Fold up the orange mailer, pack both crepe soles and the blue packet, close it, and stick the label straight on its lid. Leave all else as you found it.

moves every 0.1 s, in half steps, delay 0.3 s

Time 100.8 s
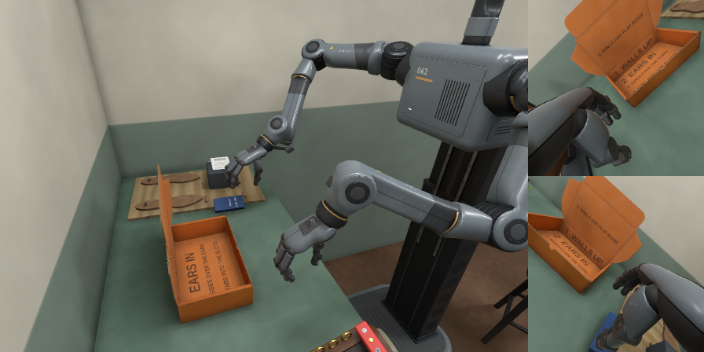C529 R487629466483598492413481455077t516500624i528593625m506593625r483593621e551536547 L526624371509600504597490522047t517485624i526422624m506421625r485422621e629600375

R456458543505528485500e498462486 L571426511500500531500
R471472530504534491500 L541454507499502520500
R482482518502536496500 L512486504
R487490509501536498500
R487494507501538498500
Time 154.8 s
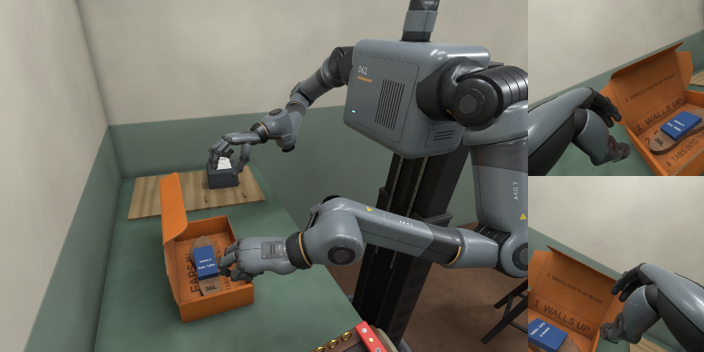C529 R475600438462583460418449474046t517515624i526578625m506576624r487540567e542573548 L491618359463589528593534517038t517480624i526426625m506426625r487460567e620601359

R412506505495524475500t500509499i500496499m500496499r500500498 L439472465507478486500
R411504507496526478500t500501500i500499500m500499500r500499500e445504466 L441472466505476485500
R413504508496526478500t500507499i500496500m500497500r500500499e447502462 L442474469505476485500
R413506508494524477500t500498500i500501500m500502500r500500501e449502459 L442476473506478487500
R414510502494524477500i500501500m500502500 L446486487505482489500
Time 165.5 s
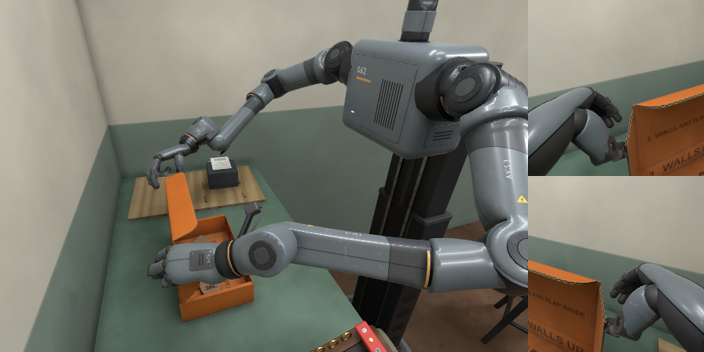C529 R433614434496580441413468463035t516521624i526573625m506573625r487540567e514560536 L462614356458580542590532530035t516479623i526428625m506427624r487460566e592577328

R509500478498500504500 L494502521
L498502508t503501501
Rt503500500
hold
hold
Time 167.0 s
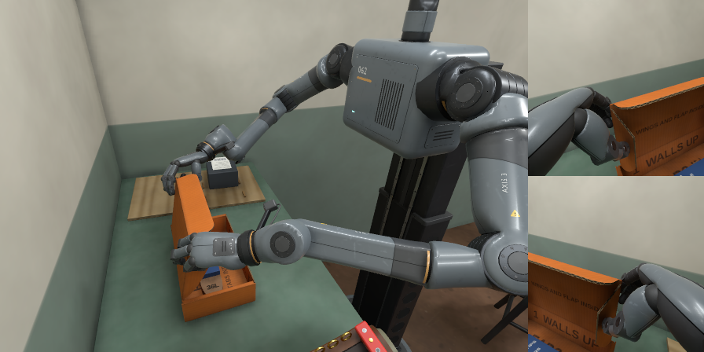C529 R445618430489578439417459463036t518521623i526573625m506573625r487540567e524574536 L468618367452578539587540527035t518479624i526427625m506427624r487460566e599589337

R533540510499490515500i500498500 L533540514489510513500
R529544510500488518500t500499500 L529544510487512512500
R522544509501488516500 L523544507488512510500i500502500
R514540512504486515500t499500500i500498499 L519538498488514510500t500500501
R507532517504484513500 L515532492489516508500t500499500i500501500
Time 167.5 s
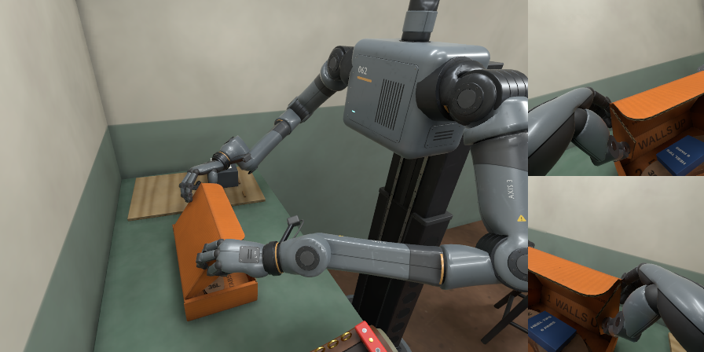C529 R455627434483576438426448457037t518520623i526574625m506573625r487540567e542587536 L479628371446577535584551517037t518480624i526426625m506427624r487460566e612595346

R503522513503488508500t500502500i500497499 L508522493494512504500t500495499i500503499m500502499
Rt500501500i500499500 L502508496t500492498i500504499m500503499r500500497
Rt500505500i500498500m500497499r500500499 Lt500494499
Rt501508499i500496500m500496499r500500497 Lr500500497
R501498503 Lr500500497
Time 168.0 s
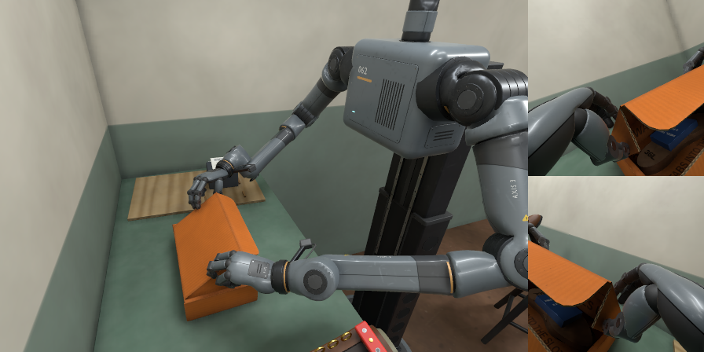C529 R458634436482576437437442449037t517520623i526574624m506573625r487540567e544589535 L482634370445576536582557504034t517478623i526426624m506428624r487460566e613594344

R501480512504504497500t501503499i500498499m500498499r500500499 Lr500500497
R501460521506508496500t500496500i500502500m500502500r500500501 Lt501500500i500502500m500501500r500499498
R506442519513514496500t500491501i500505500m500507500r500500503 Lt500501500
R514434512519520494500t499491501m500507501 Li500501500r500499501
R524436501521524493500i500503500e470428543 Lt500502500m500500501r500500502
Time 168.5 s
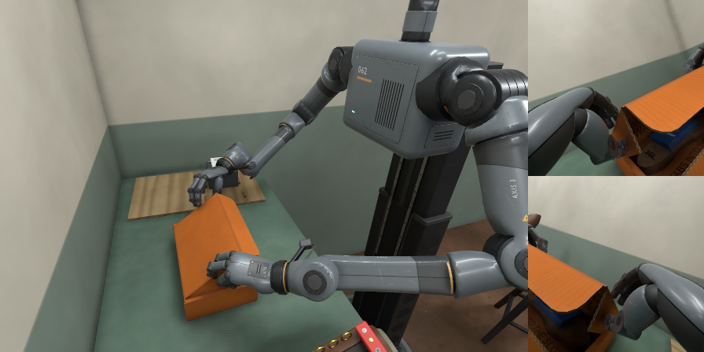C529 R458631438482577439435444449028t517526623i526571624m506570624r487540564e544587537 L482634370446576536582557504031t517476623i526427624m506429624r487460561e613594344

R530446488523524494500t500497500e457430528 Lr500500503
R539464462524522492500e449462499
R549484437522520491500e447506467 Lr500500502
R554494424522518491500
R556498420522516491500 Li500501500
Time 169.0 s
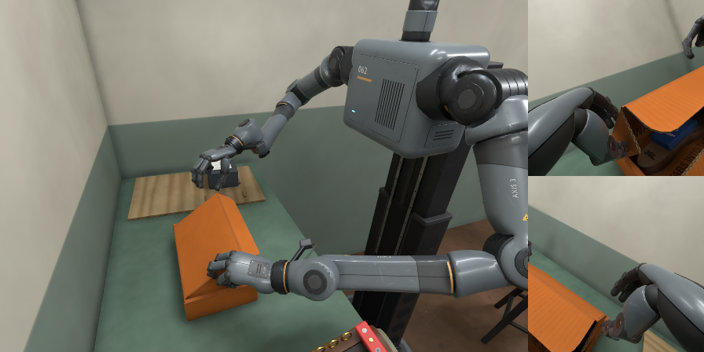C529 R463616439476588459422457454044t517517623i526577624m506577625r487540567e538571548 L482634370446576536582557504033t516477623i526427625m506428625r487459563e613593344

R556502420523514489500 Lr500500501
R553506426522514491500
R537520440519512494500e473540411 Lt501501501
R520538456513510496500e485528432
R505548471509508496500e495522453
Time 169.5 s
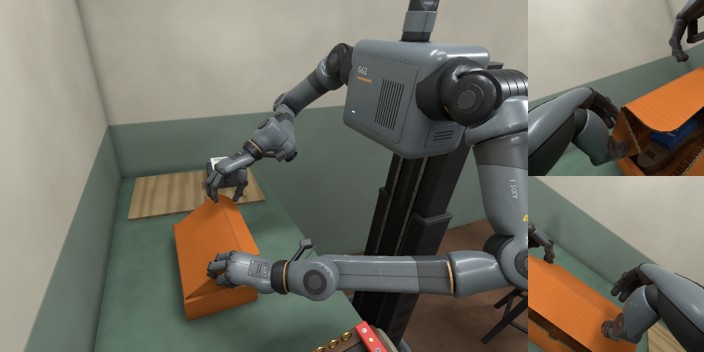C529 R479615419480596481412474460044t517517623i526577624m506577625r487540567e525581531 L482634370446576536582557504034t516477623i526427625m506428625r487459565e613594344

R499546479506506496500e502516465 L498498499
R499530488e503508481 L487480487496500496500
L470458471491502491500t500501500m500499500r500501502
Rm500498499 L439452474485502486500
L410458484481502479500r500500501
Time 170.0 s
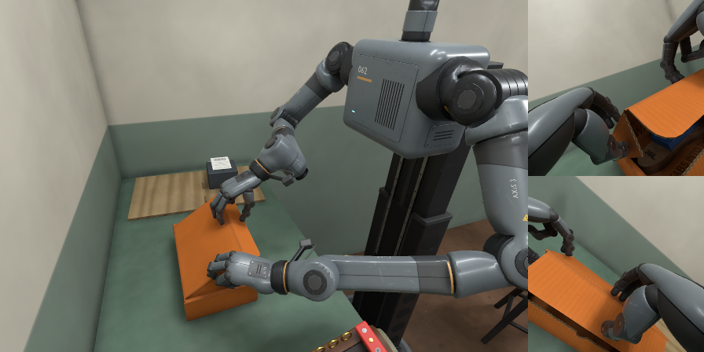C529 R482625410482598493408481465045t517517623i526577624m506578625r487540567e521589513 L482634370446576535583556504034t517479624i526427625m506428625r487459565e613593344

R497502501 L396478506479504479500
Ri500500501 L399498528481506479500e360432481
Rm500498500 L420510538486506484500
Rm500498501 L445510535489506490500
Ri500499500 L456514534493506492500
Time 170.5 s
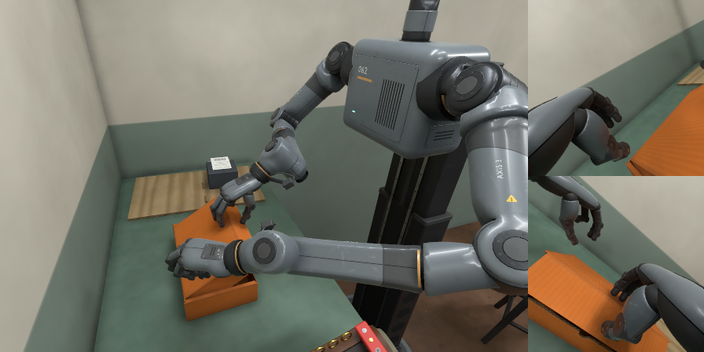C529 R483626409482598493408481465044t517516623i526577624m506577624r487540567e522589512 L462626366460589524590542493035t517479624i526428625m506427625r487460567e590578329

L456518534493506492500
L448530541491506491500
L443544547489506490500
Ri500500499 L458556539
L483562525
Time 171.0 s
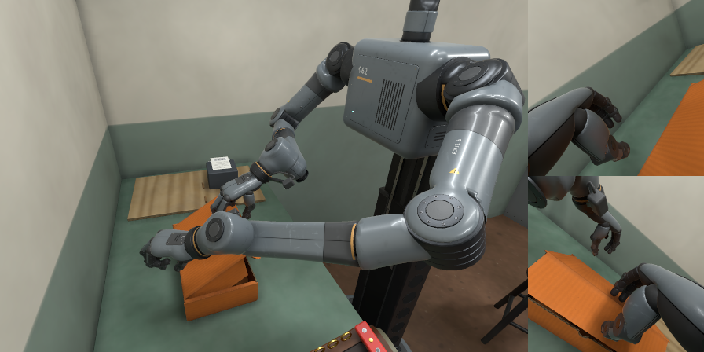C529 R483626410482598493408481465045t517516623i526577625m506578625r487540567e522589512 L447631376471594517594532485035t517480624i526428625m506427625r487460567e566569333

L507552517500500500500
L520534514
L516516508
Rm500498499
L502504501
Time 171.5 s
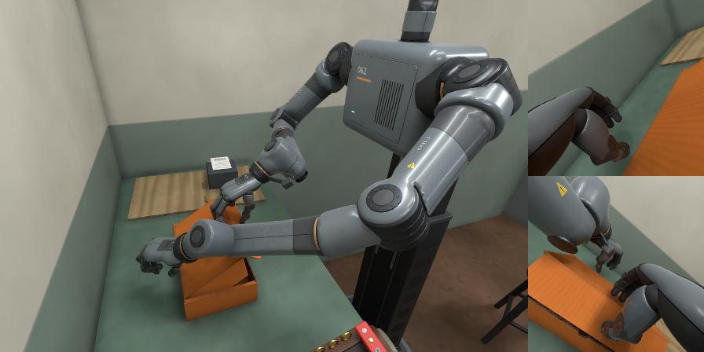C529 R482626410482598493408481465044t517516623i526577624m506577625r487540567e522589513 L440645384475596514594527481035t517480624i526428625m506427625r487460567e554573346

hold
R500502500499502502500 L502504501
R500506500496502513500
R501512503491502527500 Lt501502500
R501516503488500532500 Lt501503500
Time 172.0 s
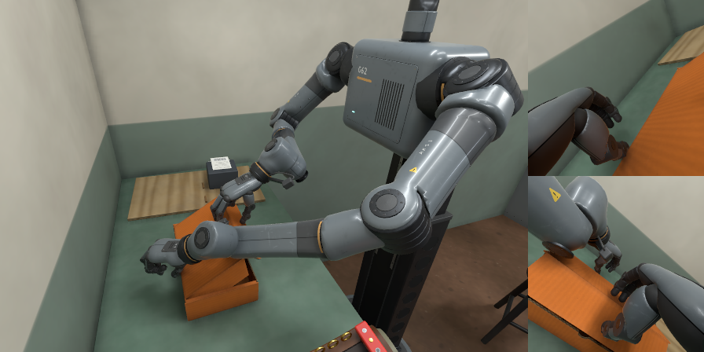C529 R483626410482598493408481465044t517516623i526577624m506576624r487540567e522589513 L442646384475596514594527481034t517478624i526428625m506427625r487460567e556575347

R500520500488500532500m500501500
R495522497491500527500
R490526497493500519500 Lt501504500
R490528497494500513500t500501501e501500498
R493528496496498509500 Lt501505500
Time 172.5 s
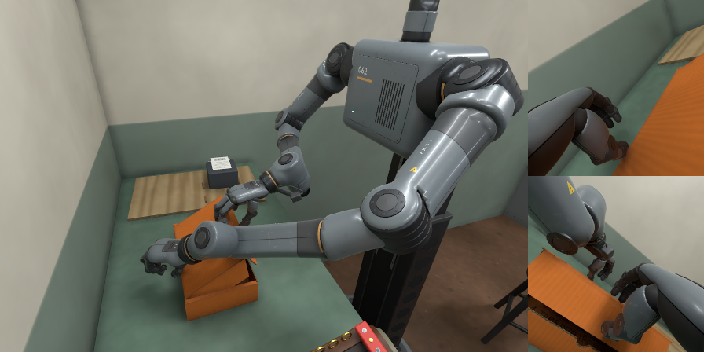C529 R482629410459590485415457469044t517516623i526577624m506576624r487540567e526592515 L442646384475596514594527481033t517478623i526428625m506427625r487460567e556575347

R496528498498498508500
R500528500499500506500t500503500
R500520500502502492500t500504500 Lt501505501
R499514502508500475500t500503499 Lt501505501
R499510502513500466500t501507499i500499500m500497500r500500499
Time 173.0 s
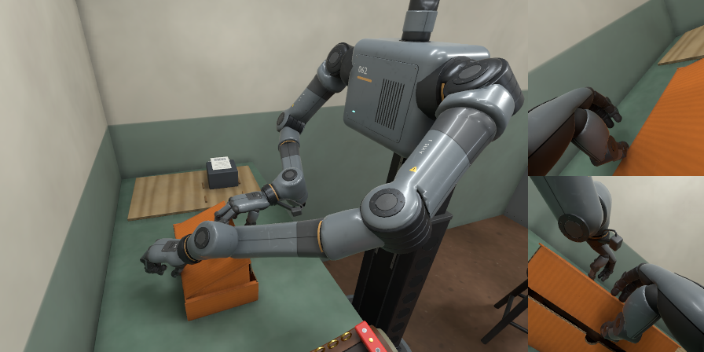C529 R481636409451585482420448470046t517514624i526577624m506577624r487540567e528593514 L442646384475596514594527481034t517478623i526428625m506427625r487460567e556575347

R499508502513500464500t501509499i500497500m500496500r500500497e482492491
R504512502514500462500 Lt501505500
R507516504513500464500r500500497
R510520503512500468500t500505499i500497500m500494499r500500497
R510518503508500475500t500501500i500499500m500497500r500500497
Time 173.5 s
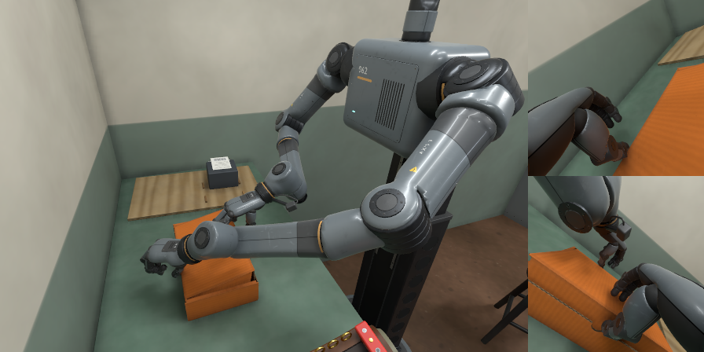C529 R482639410473596490410472467043t517518624i526576624m506578624r487540565e526592513 L442646384475596514594527481035t517479624i526428625m506427625r487460567e556575347

R508496502t499494500i500502500m500501500r500500504
R504468502i500502501m500503501
R500452500499500502500i500502500e487490503 Lt500503501
R500450500500500504500i500501500e487488503
R500468500500500504500e493494501
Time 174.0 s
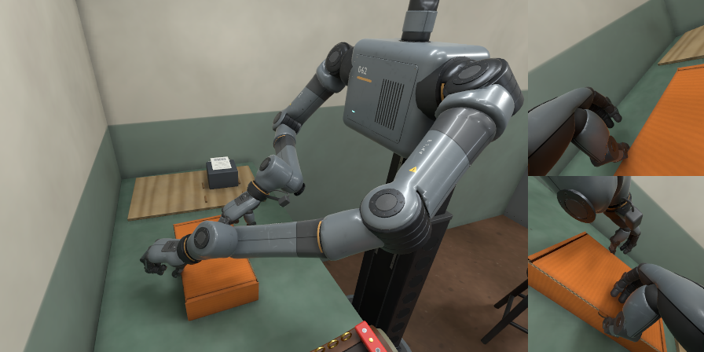C529 R485641411494600497407494465039t517520623i526575624m506575624r487540564e524592511 L442646384475596514594527481036t517480623i526428625m506427625r487460567e556575347

R498488499
Lt500502500
hold
R499498502t500501500i500499500m500499500 L503500499t500498500i500502500m500503500
R486474524496494507500t501504500i500498500m500498499r500500499 L500480491499500497500t500496499i500501500m500502499
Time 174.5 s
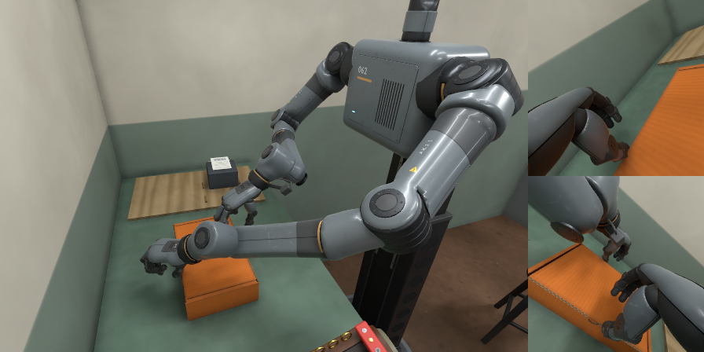C529 R485633411492600497407491465044t516517623i526577625m506577625r487540567e522590512 L442646384475596514594527481036t517480624i526428625m506427625r487460567e556575347

R470450550492488516500t500501500i500499500m500499500r500500499 L497454483497502496500t501487497i500505499m500506498r500500499
R467442571490488520500r500500499 L508426484496504494500t502478494i499509498m500510496r500500497
R470446579493490519500r500500501e513444594 L534416490496506489500t502476493i499512497m500511496e503410436
R476456584494492517500r500500501e522438594 L564434488496506487500t499507502i500497501m500498501r500500501e522416433
R482466589492496516500e538436593 L586462480495504484500t499514504i500495502m500494503e540436437
R487474594493500514500e547430589 L597480477496502485500e550448445
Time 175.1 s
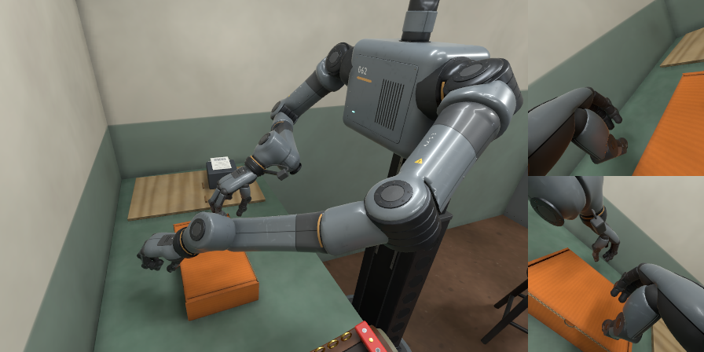C529 R479624420483598492410481460041t517518623i526576625m506576625r487540566e523584524 L442637382478597513595524479019t518469622i525433624m506433623r487460566e555566340

R487478597494500513500 L600488479496504485500e554450451
R487480598494500513500 L600492479497504483500
R489480597494502513500 L595494480497504483500
R487480597494502513500 L562496488
R487480597496502513500e551408537 L522500496
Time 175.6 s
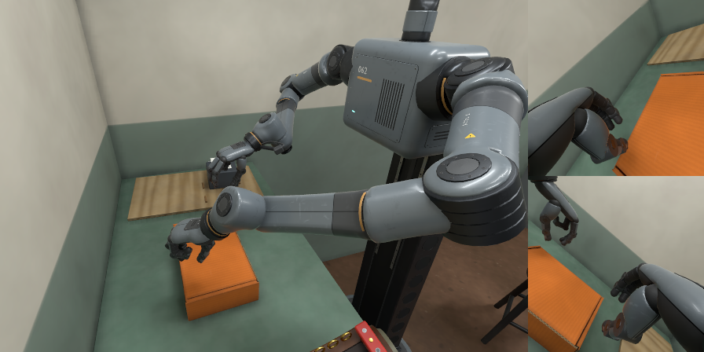C529 R473615445469594484416465459042t516518623i526576625m506576625r487540567e533565549 L465627376491599509596511475025t517474623i525432625m506432624r487460566e566549324

R487482592496502512500e545408527 L503502499499500497500
R487484585495500511500e546430519
R487484585493500510500e572476518
R487480592492500512500e611536515
R490480587495502511500e624572506
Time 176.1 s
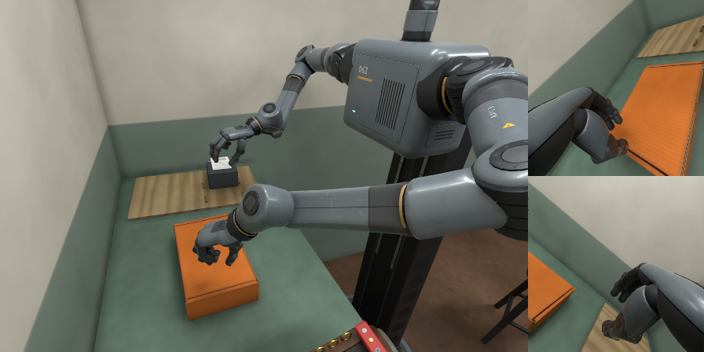C529 R470609471458589480420454461042t516518623i526576625m506576625r487540567e548540561 L479626374499600508596503474026t517474623i525432625m506432624r487460566e573544319

R493486568498502508500e612596487
R493490550498502508500
R492494543
R493494537498500504500
R496494521498500504500
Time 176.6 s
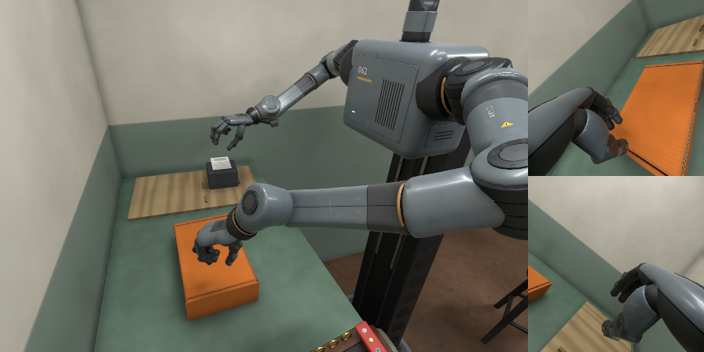C529 R467604493450583475425445464042t516518623i526576625m506576625r487540567e575549563 L479625374499600508596503474026t517474623i525432625m506432624r487460566e573543319

hold
hold
R500500500
hold
R500500500
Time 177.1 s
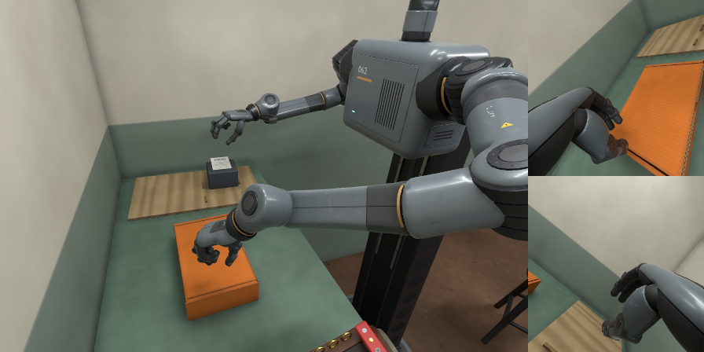C529 R465602500447581475427442465042t516518623i526576625m506576625r487540567e589571552 L479626374499600508596503474026t517474623i525432625m506432624r487460566e573543319

hold
L500498500
hold
hold
hold
hold
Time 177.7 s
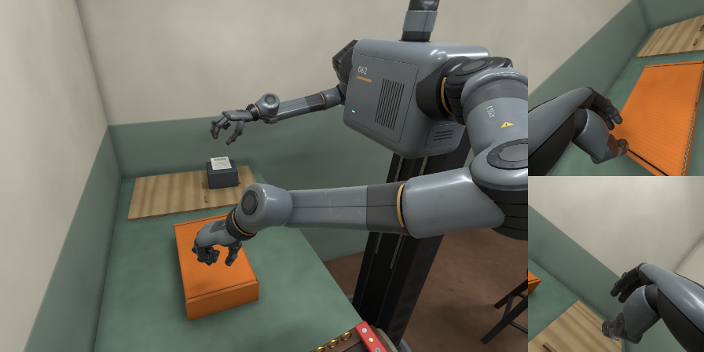C529 R465602500447581475427442465042t516518623i526576625m506576625r487540567e589571552 L479626374499600508596503474026t517474623i525432625m506432624r487460566e573543319

R503502499500498500500
R506506501499496497500e503500499
R508510502498494495500e500492504
R511514501499492493500e500492504
R515516501499490493500e503492504
R517520502496488494500e504490506
